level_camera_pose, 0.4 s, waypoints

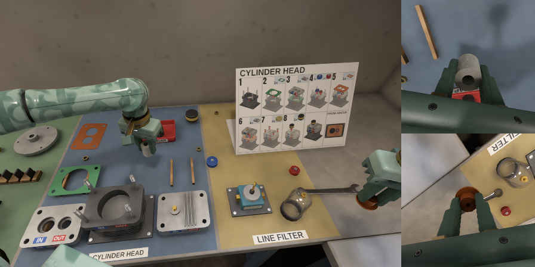R 367 401 188, 0 100 0, -96 0 29, 22. L -171 494 397, 0 100 0, -96 0 29, 31. Base. Head 19 47. Camera 584, 0 73 68, 100 0 0
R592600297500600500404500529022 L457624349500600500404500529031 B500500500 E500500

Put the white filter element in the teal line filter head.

R592600297500600500404500529000 L464603347500600499411500545028 E499500
